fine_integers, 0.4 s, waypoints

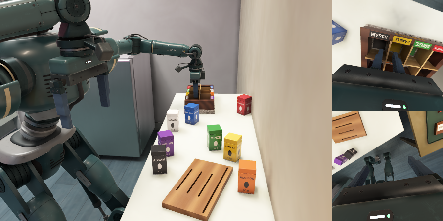R 366 -199 331, 0 0 -100, 0 -100 0, 110. L 284 638 78, 0 1 -100, -31 95 1, 26. Base. Camera 775 -619 557, -43 82 -39, 89 45 -5
36599,-19875,33146,-31414,3,-2,11000,28381,63847,7804,4958,-31013,-119,2611,0,0,0

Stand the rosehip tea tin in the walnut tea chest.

36606,-19873,33136,-31414,3,0,11000,32204,63473,11162,-1694,-31727,-1730,5722,-1,18,1
